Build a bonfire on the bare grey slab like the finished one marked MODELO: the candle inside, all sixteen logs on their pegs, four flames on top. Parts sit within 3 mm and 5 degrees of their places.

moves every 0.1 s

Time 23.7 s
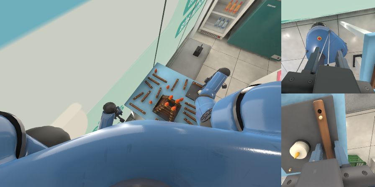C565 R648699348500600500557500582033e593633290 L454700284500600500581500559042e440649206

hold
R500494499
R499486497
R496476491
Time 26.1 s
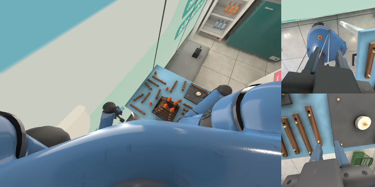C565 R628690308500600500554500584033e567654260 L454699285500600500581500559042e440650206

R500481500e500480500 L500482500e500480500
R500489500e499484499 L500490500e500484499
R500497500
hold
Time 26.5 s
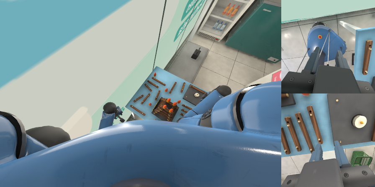C565 R628692308500600500554500584033e567652260 L454701285500600500581500559042e440649206

hold
hold
hold
R497505494
R493511486
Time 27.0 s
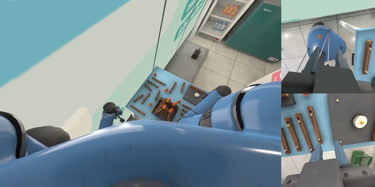C565 R627693307500600500554500584033e566653259 L454700284500600500581500559042e440649206

R487519477500499500500
R484524470
R483525468
R485523471500499499500
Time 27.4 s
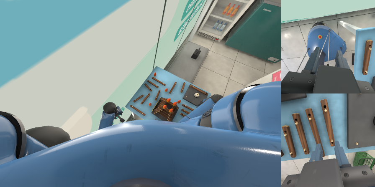C565 R621703295499600500553500585033e556654250 L454700284500600500581500559042e440649206

R489518478
R493511486
R497505494
hold
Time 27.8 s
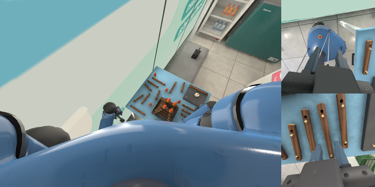C565 R617708288500600501553499585033e549654246 L454700285500600500581500559042e440649206

R500500500
hold
R500501500
R500509500
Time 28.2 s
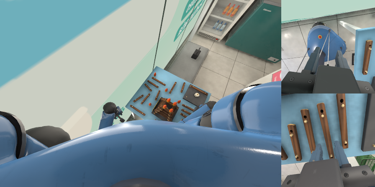C565 R617709288500600500553500585033e549654246 L454700285500600500581500559042e440649206

R500516500499500501500
R500519500
R501518500
R501511500
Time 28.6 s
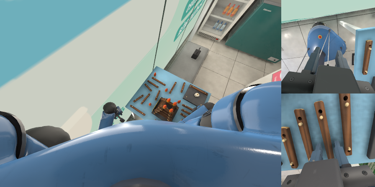C565 R617717288499600499553501585033e550654246 L454700284500600500581500559042e440649206

R500504500500500499467
R500501500
hold
R500500500
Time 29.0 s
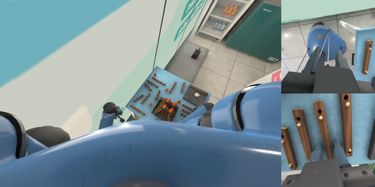C565 R617718289500600499553501585033e550654246 L454700284500600500581500559042e440649206

hold
hold
hold
hold
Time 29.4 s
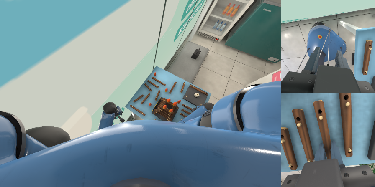C565 R617718288500600499553501585017e550654246 L454700284500600500581500559042e440649206

R500498501
R501489503
R503480509
R508477525500501500500
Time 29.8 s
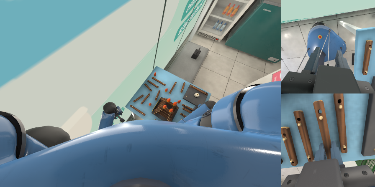C565 R618712292500600499553500585017e551654247 L454700285500600500581500559042e440649206

R513479540500502501500
R516489547500502501500
R516499546501502500500
R512502535501502500500
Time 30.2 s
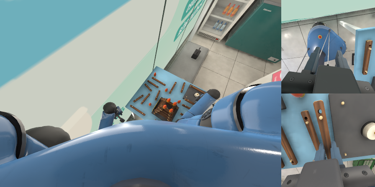C565 R625708311500600499555501583017e564653258 L454700284500600500581500559042e440649206

R508502522
R503501511
hold
R500500499
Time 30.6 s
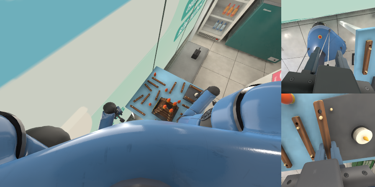C565 R626709316500600500556500583017e568652262 L454700285500600500581500559042e440649206

hold
hold
hold
R504501506
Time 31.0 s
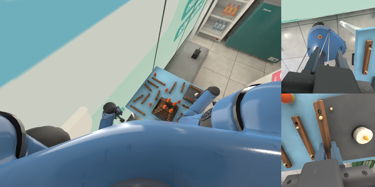C565 R627709316500600500556500583017e568652262 L454700284500600500581500559042e440649206

R507502511500501500500
R507503511
R505504508
R503505504
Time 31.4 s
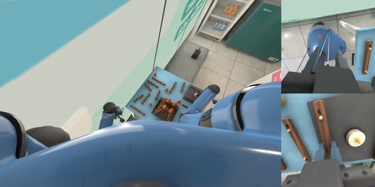C565 R629711320500600500557500582017e571651265 L454700284500600500581500559042e440649206

R501504501
R500504500
R500505500
R500505500
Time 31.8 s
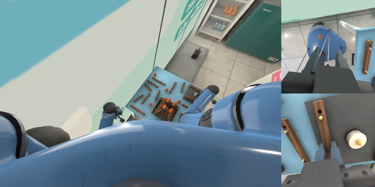C565 R630713320500600500557500582017e572651266 L454700285500600500581500559042e440649206

R500505500
R500503500
hold
hold
R500501500500500500516
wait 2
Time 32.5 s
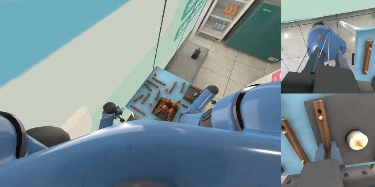C565 R630714320500600500557500582017e572651266 L454700285500600500581500559042e440649206

hold
hold
hold
R496495502
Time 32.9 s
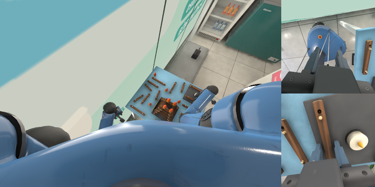C565 R630714320500600500557500582033e572651266 L454700284500600500581500559042e440649206

R491486505
R480480512
R466477521
R455480526
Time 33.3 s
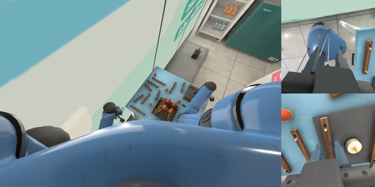C565 R620706326500600500557500582033e568651266 L454700285500600500581500559042e440649206

R448486527
R445491526
R443493523
R442493519
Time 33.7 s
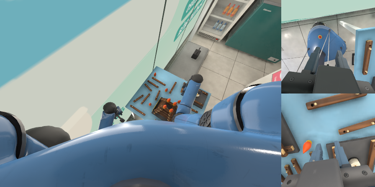C565 R597701337501600500557500582033e562652266 L454700284500600500581500559042e440649206

R441493515500499501500
R440492510
R439492505
R439493500
